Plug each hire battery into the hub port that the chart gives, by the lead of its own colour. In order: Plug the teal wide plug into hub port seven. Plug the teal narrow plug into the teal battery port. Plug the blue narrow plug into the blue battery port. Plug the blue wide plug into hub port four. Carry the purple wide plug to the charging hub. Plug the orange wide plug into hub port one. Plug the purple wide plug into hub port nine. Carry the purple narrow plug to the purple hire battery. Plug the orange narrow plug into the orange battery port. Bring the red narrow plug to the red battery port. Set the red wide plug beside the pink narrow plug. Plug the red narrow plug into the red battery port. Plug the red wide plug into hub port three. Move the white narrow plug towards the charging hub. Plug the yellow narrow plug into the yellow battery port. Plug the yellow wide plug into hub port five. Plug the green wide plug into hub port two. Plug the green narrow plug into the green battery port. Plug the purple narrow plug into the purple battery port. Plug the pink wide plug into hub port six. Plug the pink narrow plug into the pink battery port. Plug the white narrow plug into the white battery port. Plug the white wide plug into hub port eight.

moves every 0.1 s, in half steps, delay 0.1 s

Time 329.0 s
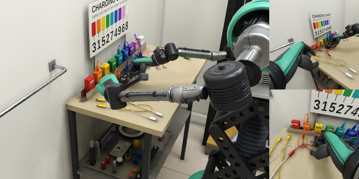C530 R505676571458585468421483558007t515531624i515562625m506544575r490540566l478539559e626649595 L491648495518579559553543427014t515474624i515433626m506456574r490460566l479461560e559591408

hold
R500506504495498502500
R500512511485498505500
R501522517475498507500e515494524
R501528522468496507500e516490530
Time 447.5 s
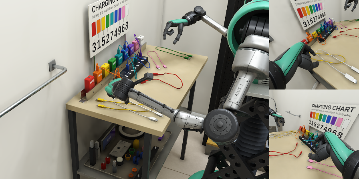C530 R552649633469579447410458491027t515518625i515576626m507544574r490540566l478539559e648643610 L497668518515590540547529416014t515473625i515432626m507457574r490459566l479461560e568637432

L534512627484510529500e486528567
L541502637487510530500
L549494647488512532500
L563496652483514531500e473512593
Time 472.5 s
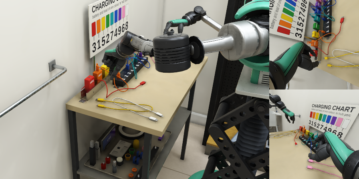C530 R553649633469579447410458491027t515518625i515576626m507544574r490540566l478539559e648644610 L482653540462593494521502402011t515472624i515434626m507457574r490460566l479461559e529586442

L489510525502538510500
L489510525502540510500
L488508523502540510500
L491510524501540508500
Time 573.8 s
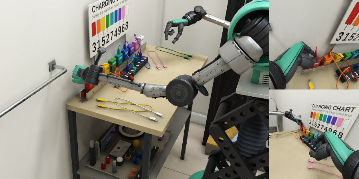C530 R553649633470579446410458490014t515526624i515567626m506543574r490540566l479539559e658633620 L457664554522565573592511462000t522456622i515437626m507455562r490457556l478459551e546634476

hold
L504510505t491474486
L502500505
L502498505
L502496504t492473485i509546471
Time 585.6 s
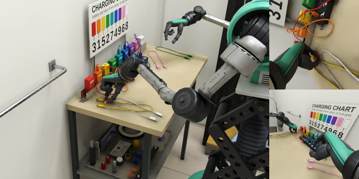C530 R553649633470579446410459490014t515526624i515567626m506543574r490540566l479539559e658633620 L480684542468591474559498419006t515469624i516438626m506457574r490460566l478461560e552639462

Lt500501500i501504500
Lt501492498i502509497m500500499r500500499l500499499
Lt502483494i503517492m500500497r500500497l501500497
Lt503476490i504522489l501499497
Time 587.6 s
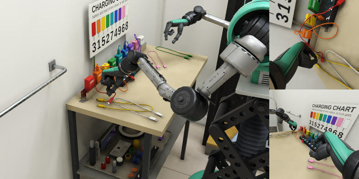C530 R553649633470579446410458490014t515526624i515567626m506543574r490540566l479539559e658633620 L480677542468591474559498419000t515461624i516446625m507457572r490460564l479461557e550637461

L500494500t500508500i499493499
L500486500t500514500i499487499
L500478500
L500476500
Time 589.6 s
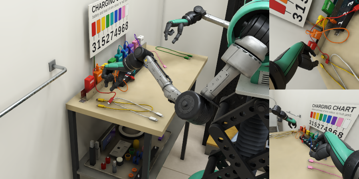C530 R553649633470579446410459490014t515526624i515567626m506543574r490540566l479539559e658633620 L481669542462590481572516432009t515470624i515436625m507457574r490460566l479461560e554640459

L508484499515472520500
L508486499515474520500
L507488501513474520500
L507492501512476521500
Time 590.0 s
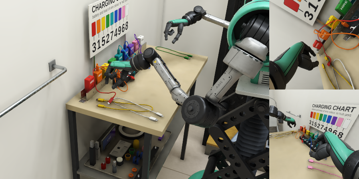C530 R553649633470579446410458490014t515526624i515567626m506543574r490540566l479539559e658633620 L482665542453587483580533450010t515471624i515435626m507457574r490460566l479461560e560645461

L506504499510480517500
L504516500506482515500
L504530498505486511500
L503538501503492507500e507504506
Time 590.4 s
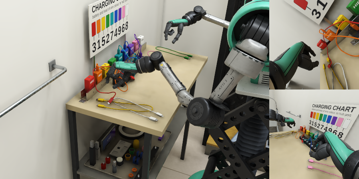C530 R553649633470579446410458490014t515526624i515567626m506543574r490540566l479539559e658633620 L483666542445582482581547466010t515471624i515435626m507457574r490460566l479461560e565648464

L500534500502496504500
L499522498502498504500
L500510500
hold
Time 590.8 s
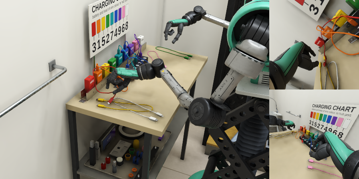C530 R553649633470579446410459490014t515526624i515567626m506543574r490540566l479539559e658633620 L483672542443580481581551470010t515471624i515435626m507457574r490460566l479461560e567648465

L500500500
hold
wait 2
L502508499t500502500i500498500
L502516499502500499500
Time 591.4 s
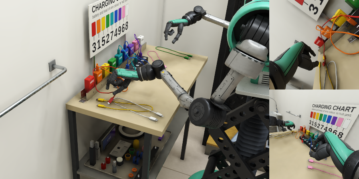C530 R553649633470579446410459490014t515526624i515567626m506543574r490540566l479539559e658633620 L483673542442580481581551470010t515471624i515435626m507457574r490460566l479461560e567648465

L501528497504502498500
L501536497504504498500
L501534497504502498500
L501524497
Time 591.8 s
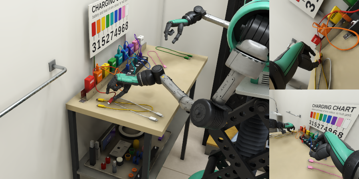C530 R553649633470579446410459490014t515526624i515567626m506543574r490540566l479539559e658633620 L483680541443581484581551470013t515473624i515433626m507457574r490460566l479461560e568649464

L500516500
L500514500
L500512500
L500510500
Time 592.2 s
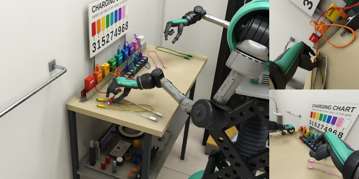C530 R553649633470579446410458490014t515526624i515567626m506543574r490540566l479539559e658633620 L483683541443581484581551471012t514473624i515433626m507457574r490460566l479461560e569649465

hold
L497508499t503503501
Lt503504501
Lt504504501
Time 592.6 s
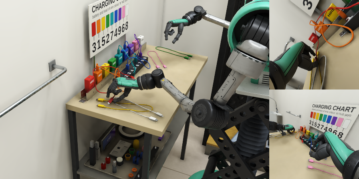C530 R553649633470579446410458490014t515526624i515567626m506543574r490540566l479539559e658633620 L484683541443581484581551471011t513471624i515433626m507457574r490460566l479461560e569649465

Lt504505501
Lt503500501i500503500
Lt502497501i500506500
hold
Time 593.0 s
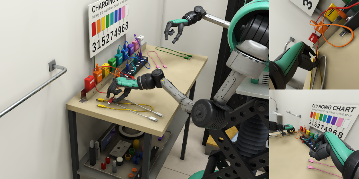C530 R553649633470579446410458490014t515526624i515567626m506543574r490540566l479539559e658633620 L484683541443581484581551471009t513470624i515435626m507457574r490460566l479461560e569649465

Lt502497501i501506500
Lt502497501i501506500
Lt502497500i501506500
Lt503491497i502512496m500500499r500500499l500500499
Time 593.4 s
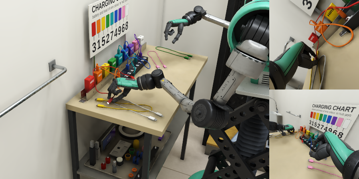C530 R553649633470579446410458490014t515526624i515567626m506543574r490540566l479539559e658633620 L484684541443581484581551470002t513465625i516440626m507457574r490460566l479461560e569649465

Lt504480493i504522491m500500497r500500497l500500497
L497502499t505472488i506529486l501500497
L499494498i503528486m500500497r500500497
L499482498m500500497r500500497l501499497
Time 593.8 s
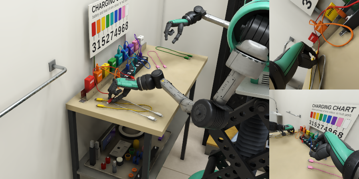C530 R553649633470579446410458490014t515526624i515567626m506543574r490540566l479539559e658633620 L483684541443581484581551470000t511463624i518443626m507457572r490460563l479461557e569649465

L500478500t507473489m500500497
L500476500m500500497r500500497l500500498
L500470500m500500497r500500497l500500498
L500462500
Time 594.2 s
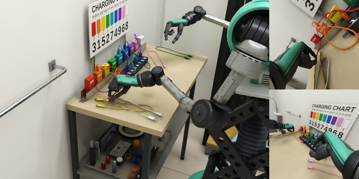C530 R553649633470579446410458490014t515526624i515567626m506543574r490540566l479539559e658633620 L483679541443581484581551471000t510464624i516443626m507457568r490460560l479460554e569649464

L500474500m500500497r500499498l500499498
hold
L499498498
Lm500499498r499499499l500499499
hold
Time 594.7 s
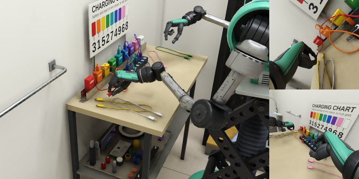C530 R553649633470579446410458490014t515526624i515567626m506543574r490540566l479539559e658633620 L483675541443581484581551471000t510464624i516443626m507457565r490459558l479459552e568649464

hold
L500486500502502499500t508477491i504524489m500499499r500499499e492496492
L500470500505504496500t507479492i503521491
L494454501509506490500t507481493i503519492r500499499
L487446501511508484500t506483494i501518493
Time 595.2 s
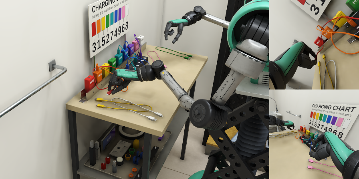C530 R553649633470579446410458490014t515526624i515567626m506543574r490540566l479539559e658633620 L483672541444582486581550470000t510464624i518443626m507455563r490458556l478458551e567648463

L478450505515512480500t507484495i499517493
L472460510518514477500t507485496i501517494
L468466512522514475500i502516494
L466472513524514474500t505485495
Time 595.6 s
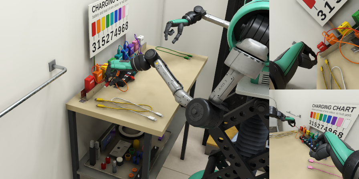C530 R553649633470579446410458490014t515526624i515567626m506543574r490540566l479539559e658633620 L480662543455589499585542469001t512464624i517443626m507455562r490457556l478458551e562646461

L466474513524514474500t504485495
L466474513524514474500t503485495i502515494e462476499
L466476513524512474500e463474501
L464476514524512474500
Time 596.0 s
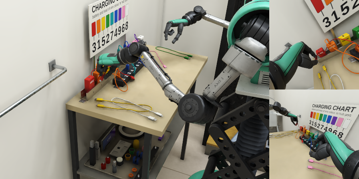C530 R553649633470579446410458490014t515526624i515567626m506543574r490540566l479539559e658633620 L473657546474595518589531466001t513465625i516443626m507455562r490457556l478458551e555642462

L464474514524510474500
L464476514524510474500
L464476514524508474500
L466476513525508473500
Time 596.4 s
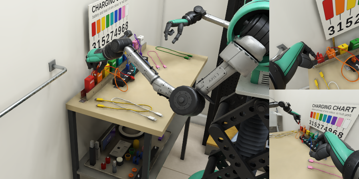C530 R553649633470579446410459490014t515526624i515567626m506543574r490540566l479539559e658633620 L467652550491594534591522464001t512465624i516443626m507455562r490457556l478458551e548636465

L467478515525506473500t502485495
L466482513522506475500
L474494511519504479500
L482510508516504482500
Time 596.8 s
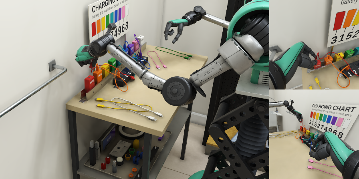C530 R553649633470579446410459490014t515526624i515567626m506543574r490540566l479539559e658633620 L460647554513585551592509461001t511465624i516443626m507455562r490457556l478458551e542630471

L489528505510502489500
L494536501506500493500
L499534498503500497500
L500522500
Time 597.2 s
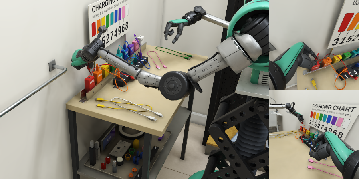C530 R553649633470579446410459490014t515526624i515567626m506543574r490540566l479539559e658633620 L457652555522579558592503460001t511465624i516443626m507455562r490457556l478458551e540628474

L500510500502500499500
hold
hold
hold
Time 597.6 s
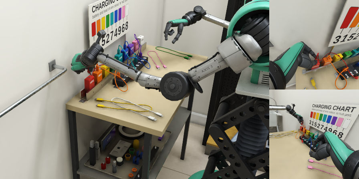C530 R553649633470579446410459490014t515526624i515567626m506543574r490540566l479539559e658633620 L457655555523578559592503460001t511465624i516443626m507455562r490457556l478458551e541629475

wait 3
L499506498500490496500
L501512497500480489500
L501514497498476486500t502486496
L502512499499478487500
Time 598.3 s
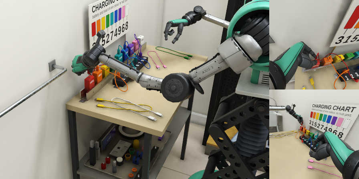C530 R553649633470579446410459490014t515526624i515567626m506543574r490540566l479539559e658633620 L457656555522576561595498468001t511465624i516443626m507455562r490457556l478458551e542630474

L500508500499486492500
hold
hold
hold
hold
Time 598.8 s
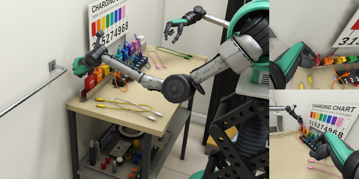C530 R553649633470579446410459490014t515526624i515567626m506543574r490540566l479539559e658633620 L457658555520576562597493476001t509465624i516444626m507455562r490457556l478458551e543631475

hold
Lt505485495i502514495
hold
hold
hold
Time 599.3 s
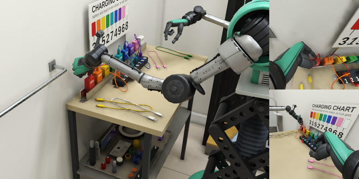C530 R553649633470579446410459490014t515526624i515567626m506543574r490540566l479539559e658633620 L457658555520576562597493476001t509465624i516443626m507455562r490457556l478458551e543631475

L502502499t505484495i503517494
L503504501t505483494i503517493
L501506502
L501506502500502500500
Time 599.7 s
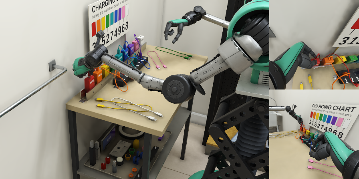C530 R553649633470579446410459490014t515526624i515567626m506543574r490540566l479539559e658633620 L457658555520576562597493476000t509464624i516443626m507455562r490457556l478458551e543631475

L499504498
L499506498500502500500
L500506500500504500500
L502506504
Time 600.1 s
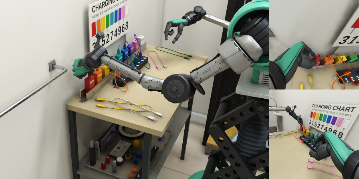C530 R553649633470579446410458490014t515526624i515567626m506543574r490540566l479539559e658633620 L457659555521576562597493475001t509465624i516444625m507455562r490457556l478458551e543631475

L501506502
L502508499500502500500
hold
hold
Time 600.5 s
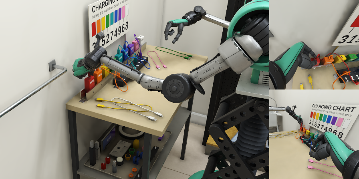C530 R553649633470579446410458490014t515526624i515567626m506543574r490540566l479539559e658633620 L457659555522576561596494473001t509465624i516444625m507455562r490457556l478458551e543631475

hold
L501508502
hold
hold
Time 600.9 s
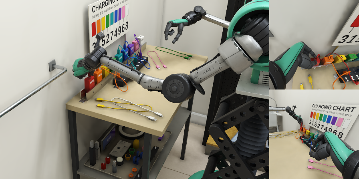C530 R553649633470579446410458490014t515526624i515567626m506543574r490540566l479539559e658633620 L457659555522576562596494473001t509465624i516445625m507455562r490457556l478458551e543631475

hold
L496504502495496493500t506482495i502515495
L495500502492490486500
L495498504493488484500
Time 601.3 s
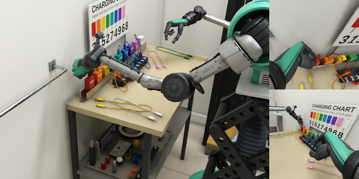C530 R553649633470579446410458490014t515526624i515567626m506543574r490540566l479539559e658633620 L457659555523576561596492474001t509465624i516444625m507455562r490457556l478458551e542630476

L495496504494488485500
L495498502
L496500502498498496500
L499502498i503517493
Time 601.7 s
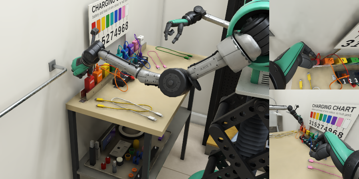C530 R553649633470579446410458490014t515526624i515567626m506543574r490540566l479539559e658633620 L456659555526576559597482482001t510465624i516443626m507455562r490457556l478458551e540627478

hold
hold
L502502499
hold
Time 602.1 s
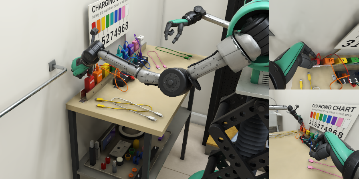C530 R553649633470579446410458490014t515526624i515567626m506543574r490540566l479539559e658633620 L456659555526576559597481482001t510465624i516444626m507455562r490457556l478458551e540627478

L503502501
hold
L501502502
L499502503
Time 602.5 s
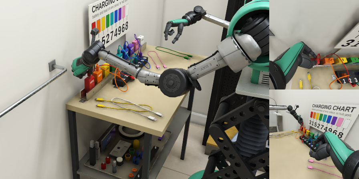C530 R553649633470579446410458490014t515526624i515567626m506543574r490540566l479539559e658633620 L456659555526576559597481482001t510465624i516444626m507455562r490457556l478458551e540627478

hold
L498504501
hold
L500504500
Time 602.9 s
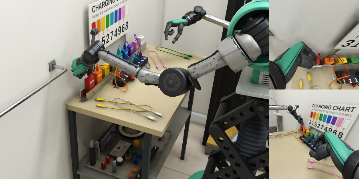C530 R553649633470579446410458490014t515526624i515567626m506543574r490540566l479539559e658633620 L456659555526576559597481482001t510465624i516444626m507455562r490457556l478458551e540627478

L502506499
L502508499
L500508500
hold
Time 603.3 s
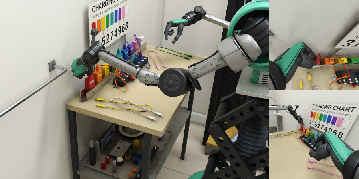C530 R553649633470579446410458490014t515526624i515567626m506543574r490540566l479539559e658633620 L456659555526576560597482482001t511465624i516444626m507455562r490457556l478458551e540627478

Lt503482494
hold
hold
hold
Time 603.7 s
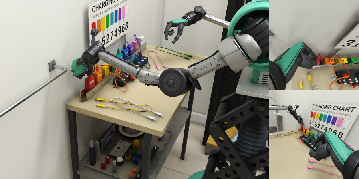C530 R553649633470579446410458490014t515526624i515567626m506543574r490540566l479539559e658633620 L456659555526576560597482482001t510465624i516444626m507455562r490457556l478458551e540627478

R493498488505500502500
R483498472511498504500
R471500449520498506500
R461498432528496509500
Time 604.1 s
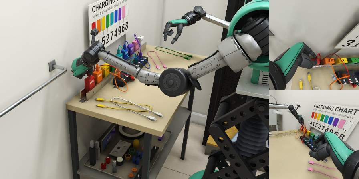C530 R551648629469581450411457487014t515526624i515567626m506543574r490540566l479539559e659633620 L456659555526576560597482482001t510465624i516444626m507455562r490457556l478458551e540627478

R455498417532496512500
R450498413534496513500
R450498411534496513500
R450498413535496515500
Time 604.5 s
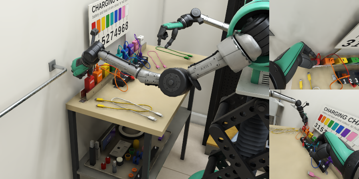C530 R541649612463588470415455474014t515526624i515567626m506543574r490540566l479539559e658635618 L456659555526576560597482482001t510465624i516444626m507455562r490457556l478458551e540627478

R452498412535496515500
R452500410536496512500
R450500411536496512500
R450500411535496515500e445534461
